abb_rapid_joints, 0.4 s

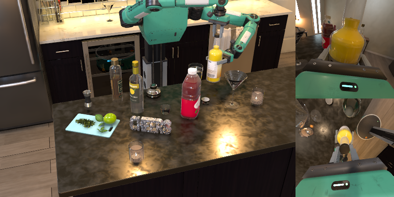R joints 120 -10 -101 61 -57 92 122, 570 178 334, -1 -1 -100, -81 -59 1, 32. L joints 66 66 -85 112 10 25 -119, 576 162 177, 34 -94 0, -94 -34 0, 81. Torso joints 842. Base. Camera 2229 -715 1042, -82 23 -52, 28 96 -2
T_ROB_R: MoveAbsJ [119.9,-9.9,-100.9,60.9,-56.6,91.5,122.2], vmax, fine, tool0;
T_ROB_R: g_MoveTo 31.6;
T_ROB_L: MoveAbsJ [66.1,65.5,-84.9,111.6,10.3,25.2,-118.6], vmax, fine, tool0;
T_ROB_L: g_MoveTo 80.7;
Set_torso [842.1];
Set_base [0.0,0.0,0.0];

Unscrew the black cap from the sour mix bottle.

T_ROB_R: MoveAbsJ [116.9,-9.6,-96.0,60.7,-61.9,94.5,72.1], vmax, fine, tool0;
T_ROB_R: g_MoveTo 0.0;
T_ROB_L: MoveAbsJ [69.9,64.0,-88.4,107.6,5.8,34.3,-113.9], vmax, fine, tool0;
T_ROB_L: g_MoveTo 70.6;
Set_torso [843.2];
